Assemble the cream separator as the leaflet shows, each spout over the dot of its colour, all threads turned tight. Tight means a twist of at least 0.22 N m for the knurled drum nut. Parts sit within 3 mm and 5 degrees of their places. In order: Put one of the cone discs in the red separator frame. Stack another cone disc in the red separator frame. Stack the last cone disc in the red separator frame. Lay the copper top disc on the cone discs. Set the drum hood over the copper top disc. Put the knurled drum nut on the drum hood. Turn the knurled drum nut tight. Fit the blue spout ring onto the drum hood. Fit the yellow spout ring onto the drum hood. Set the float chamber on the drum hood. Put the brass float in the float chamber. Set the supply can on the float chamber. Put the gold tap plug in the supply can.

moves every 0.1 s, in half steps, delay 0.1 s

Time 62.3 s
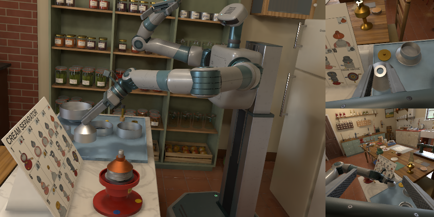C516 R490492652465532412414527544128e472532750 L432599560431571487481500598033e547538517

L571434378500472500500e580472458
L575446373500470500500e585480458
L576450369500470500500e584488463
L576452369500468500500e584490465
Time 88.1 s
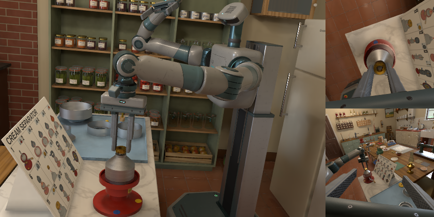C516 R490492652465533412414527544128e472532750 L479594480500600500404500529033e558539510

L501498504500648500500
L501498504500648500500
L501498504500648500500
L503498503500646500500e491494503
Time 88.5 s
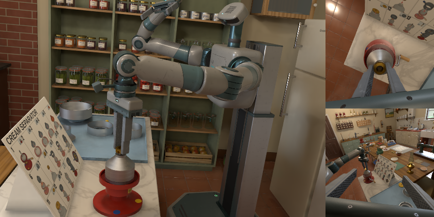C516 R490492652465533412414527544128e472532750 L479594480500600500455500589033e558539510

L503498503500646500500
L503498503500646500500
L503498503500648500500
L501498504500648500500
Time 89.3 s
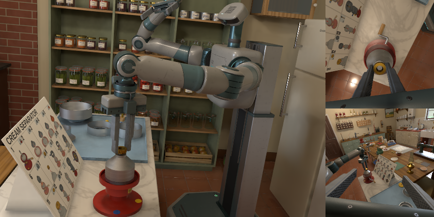C516 R490492652465533412414527544128e472532750 L479594481500600500591500541033e559538510

L503498503500648500500
L501498501500648500500
L501498501500646500500
L501498501500630500500
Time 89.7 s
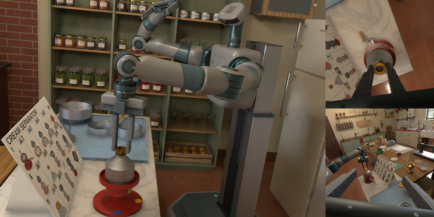C516 R490492652465533412414527544128e472532750 L479594481500600500593500463033e559539510

L500498503500590500500
hold
hold
hold
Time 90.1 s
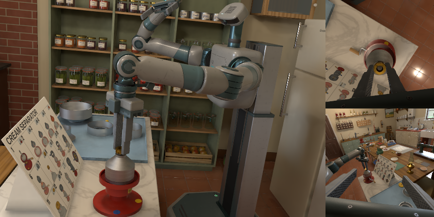C516 R490492652465533412414527544128e472532750 L479594481500600500565500424033e558539510

hold
L501498501500500500511
hold
L503498503500496500500
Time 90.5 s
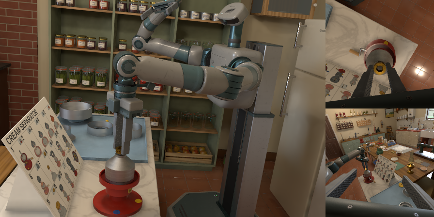C516 R490492652465533412414527544128e472532750 L479595480500600500564500423044e558539510

L503496503500462500500
L503496503500420500500e496494504
L503496503500382500500
L501496504500362500500
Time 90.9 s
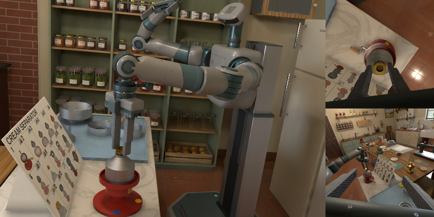C516 R490492652465533412414527544128e472532750 L479595480500600500580500440044e558538510

L501498504500356500500
L503496503500354500500
L503496503500354500500
L503496503500354500500
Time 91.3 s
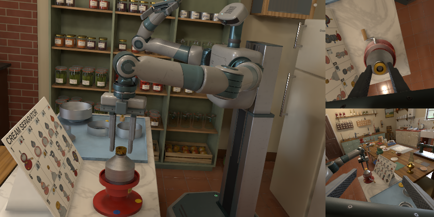C516 R490492652465533412414527544128e472532750 L479595481500600500599500514044e559538510

L503498503500354500500
L501498501500354500500
L501498501500352500500
L500496503500352500500
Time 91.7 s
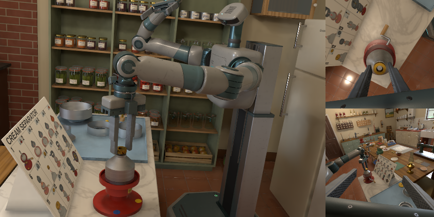C516 R490492652465533412414527544128e472532750 L479595480500600500558500581044e558539510

L501496504500354500500
L501496504499354499500
L503496503499354499500e493496504
L503496503500354500500
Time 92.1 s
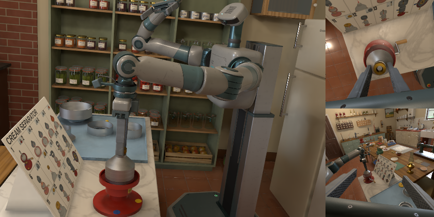C516 R490492652465533412414527544128e472532750 L479594481500600500482500598044e558539510

L503496503499354501500
L503496503500352500500
L501496501500352500500
L500496503500352500500
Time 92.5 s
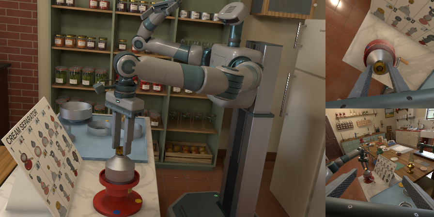C516 R490492652465533412414527544128e472532750 L479594481500600500416500555044e559539510

L501498504500354500500
L503498503500354500500
L503496503500354500500
L503496503500354500500
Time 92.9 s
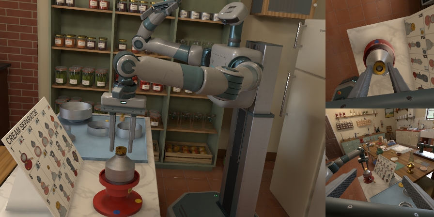C516 R490492652465533412414527544128e472532750 L479594481500600500401500488044e559539510

L503496503500354500500e489494503
L503498503500356500500
L503496503500390500500
L501496504500432500500
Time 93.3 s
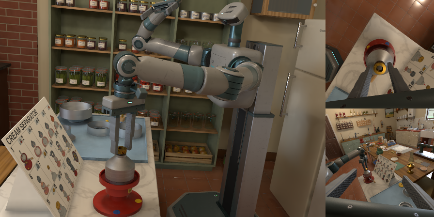C516 R490492652465533412414527544128e472532750 L479594480500600500448500415044e559539510

hold
L500496503500490500460
L501496501500498500460
L503496503500500500490
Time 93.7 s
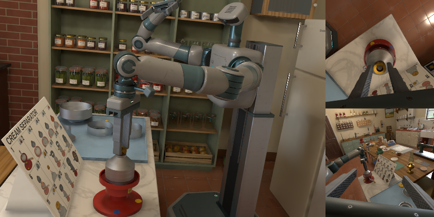C516 R490492652465533412414527544128e472532750 L479594481500600500466500406033e559539510

L503496503500500500490
L503496503500504500490
L503496503500536500500
L503498503500580500500
L503498503500618500500
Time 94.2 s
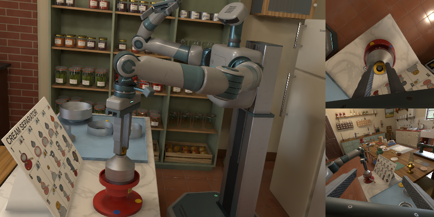C516 R490492652465533412414527544128e472532750 L479594481500600500452500412033e559539510

L503498503500638500500
L503498503500644500500
L501498501500646500500
L501498501500646500500
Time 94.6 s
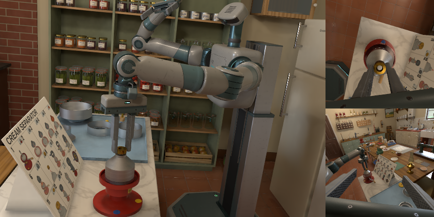C516 R490492652465533412414527544128e472532750 L479594481500600500405500470033e559539510

L501498501500646500500
L501498501500646500500
L501498501499646501500
L501498501499646501500
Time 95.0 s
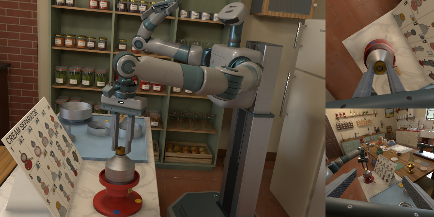C516 R490492652465533412414527544128e472532750 L479594481500600500412500548033e558539510

L501498501499648501500
L501498501500648500500
L500498503500648500500
L500498503500646500500
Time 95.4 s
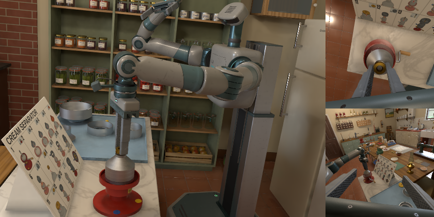C516 R490492652465533412414527544128e472532750 L479595481500600500474500597033e558539510

L500498503500646500500
L500498503500646500500
L500498503500646500500e493494504
L500498503500648500500
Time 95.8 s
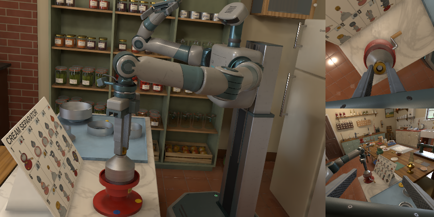C516 R490492652465533412414527544128e472532750 L479595480500600500542500591033e558539510

L501498504500648500500
L501498504500648500500
L501498504500646500500
L501498504500646500500
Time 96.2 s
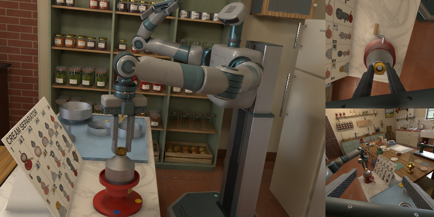C516 R490492652465533412414527544128e472532750 L479595480500600500597500522033e559538510

L501498504500646500500
L501498504500648500500
L501498504500644500500
L501498504500610500500
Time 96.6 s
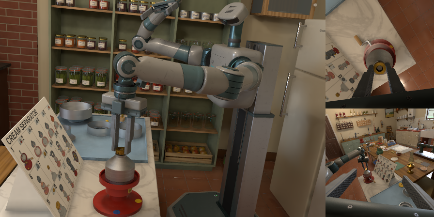C516 R490492652465533412414527544128e472532750 L479595480500600500584500445033e559538510

L501498504500566500500
hold
hold
hold
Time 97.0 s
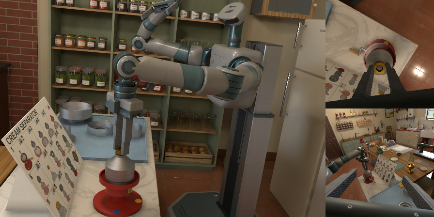C516 R490492652465533412414527544128e472532750 L479595480500600500565500424033e559539510

hold
L501498504500502500511
hold
L503498503500500500500
hold
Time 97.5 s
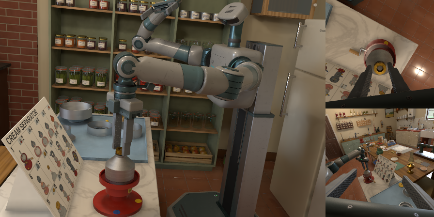C516 R490492652465533412414527544128e472532750 L479595481500600500564500423044e559539510

L503496500500482500500
L501496501500442500500
L501496501500400500500
L501496504500372500500
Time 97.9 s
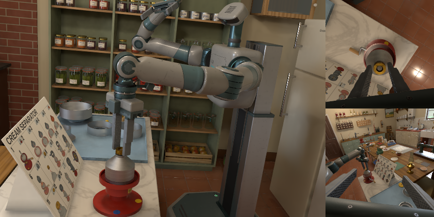C516 R490492652465533412414527544128e472532750 L479595480500600500576500434044e559539510

L503496503500358500500
L503496503500354500500e493496504
L503498503500354500500
L501498504500354500500
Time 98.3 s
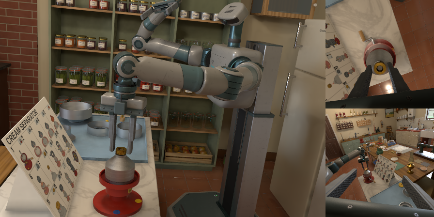C516 R490492652465533412414527544128e472532750 L479595480500600500600500505044e559538510

L501496504500354500500
L503498503500354500500
L503498503500354500500
L501498501499354501500
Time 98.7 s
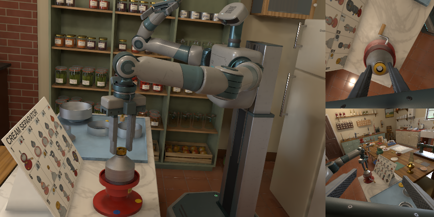C516 R490492652465533412414527544128e472532750 L479595481500600500573500568044e558539510

L501496501499352501500
L501496501499352501500
L503496503500352500500
L501496504500354500500e490496504
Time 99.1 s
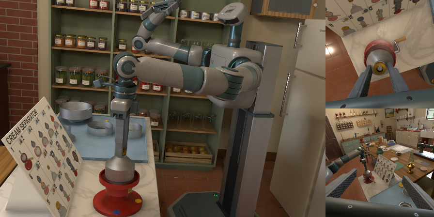C516 R490492652465533412414527544128e472532750 L479595480500600500491500600044e559539510

L501496504500354500500
L501496504500354500500
L503496503500354500500
L503498503500354500500
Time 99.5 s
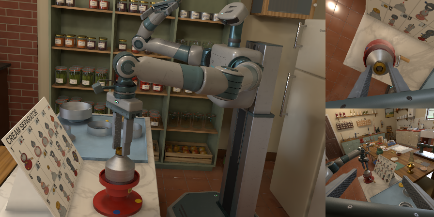C516 R490492652465533412414527544128e472532750 L479595481500600500429500570044e558539510

L503498503500354500500
L503498503500352500500
L503496503500352500500
L503496503500352500500
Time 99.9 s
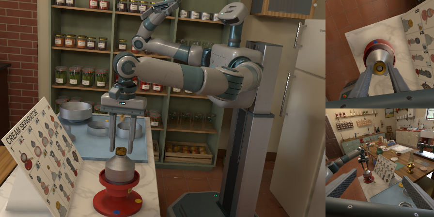C516 R490492652465533412414527544128e472532750 L479595481500600500401500487044e559539510

L500496503500354500500
L500498503500354500500e487496504
L500498503500370500500
L503498503500412500500
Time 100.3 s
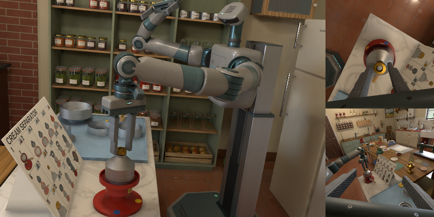C516 R490492652465533412414527544128e472532750 L479595480500600500440500420044e559539510

L503496503500454500500
hold
L503496503500494500460
L501496504500498500460
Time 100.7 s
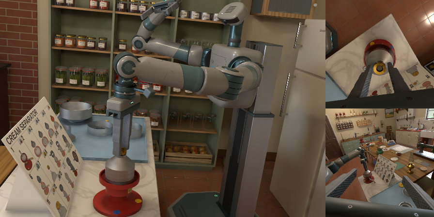C516 R490492652465533412414527544128e472532750 L479595480500600500466500406044e559539510

L503496503500500500464
hold
L503498503500518500500
L503498503500558500500
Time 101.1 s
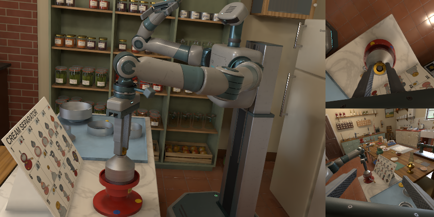C516 R490492652465533412414527544128e472532750 L479595481500600500466500406033e559539510

L503498503500600500500
L503498503500630500500
L503498503500642500500
L503498503500646500500
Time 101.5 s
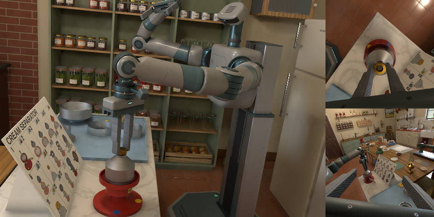C516 R490492652465533412414527544128e472532750 L479595481500600500424500435033e559539510

L501498501500646500500
L501498501500646500500
L501498501499648501500
L501498501499648501500
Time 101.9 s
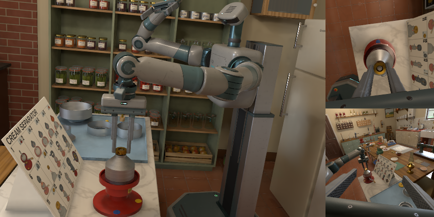C516 R490492652465533412414527544128e472532750 L479595481500600500400500510033e558539510

L501498501500648500500
L501498501500646500500
L500498503500646500500
L500498503500648500500
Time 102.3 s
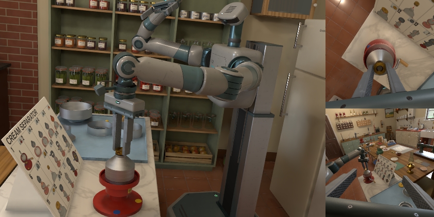C516 R490492652465533412414527544128e472532750 L479595481500600500438500579033e558539510

L500498503500648500500
L500498503500648500500
L500498503501648501500
L500498503501648501500e499494504
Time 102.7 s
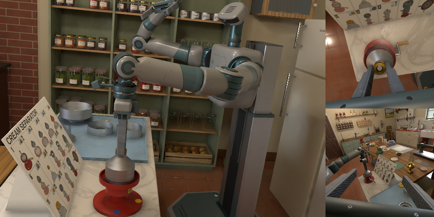C516 R490492652465533412414527544128e472532750 L479595480500600500514500599033e558539510

L501498504501648501500
L501498504500648500500
L501498504500646500500
L501498504500646500500
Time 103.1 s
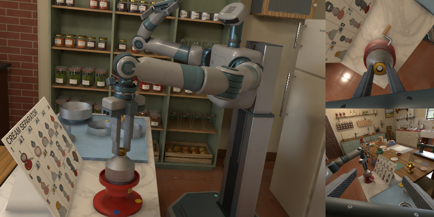C516 R490492652465533412414527544128e472532750 L479595480500600500582500558033e559538510

L501498504500646500500
L501498504500648500500
L501498504500648500500
L501498504500648500500
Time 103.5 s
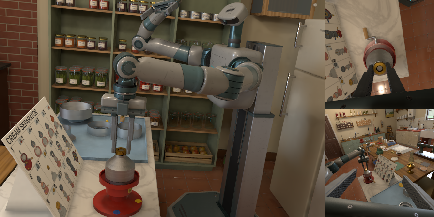C516 R490492652465533412414527544128e472532750 L479595480500600500598500481033e559539510

L501498504500632500500
L501498504500590500500
hold
hold
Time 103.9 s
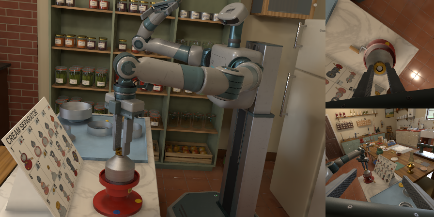C516 R490492652465533412414527544128e472532750 L479595480500600500566500425033e559539510

hold
hold
L501498504500500500511
hold
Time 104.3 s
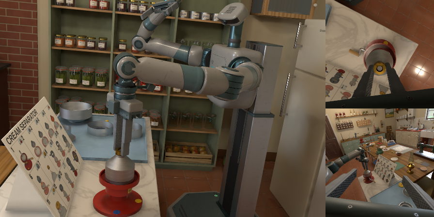C516 R490492652465533412414527544128e472532750 L479595480500600500563500422033e559539510

hold
hold
L503496500500496500500
L503496500500464500500
L501496501500420500500
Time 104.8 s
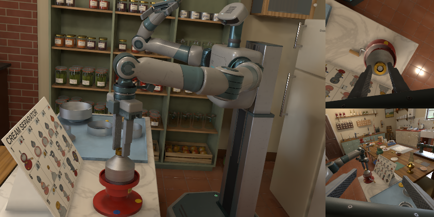C516 R490492652465533412414527544128e472532750 L479596481500600500564500423044e559539510

L501496504500382500500
L501496504500362500500
L503496503500356500500e491496503
L503496503500354500500
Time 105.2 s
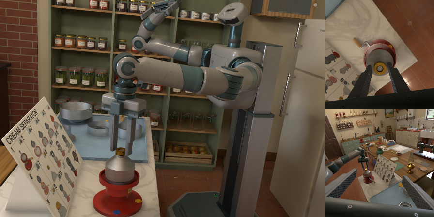C516 R490492652465533412414527544128e472532750 L479595481500600500596500474044e559539510

L503496503500354500500
L503498503500354500500
L501498501500354500500
L501498501500354500500
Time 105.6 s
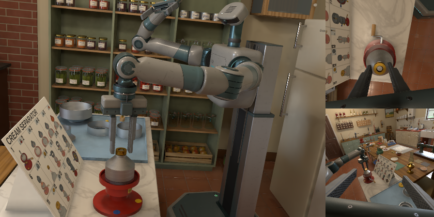C516 R490492652465533412414527544128e472532750 L479595481500600500586500551044e559539510

L500496503500354500500
L501496504500352500500
L503496503500352500500
L503496503499352499500
